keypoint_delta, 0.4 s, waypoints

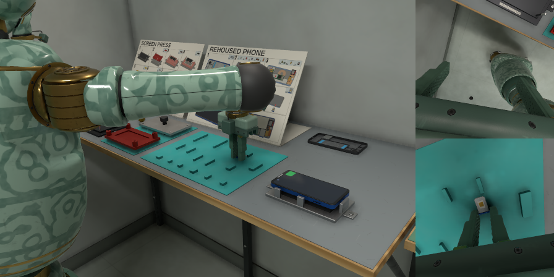R 56 444 939, -2 100 -2, 67 0 -74, 18. L -599 251 1197, 0 100 0, 82 0 -57, 110. Base. Camera 463, -3 38 92, 100 7 0

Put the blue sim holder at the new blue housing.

R514464467505500496493501509 L500500500
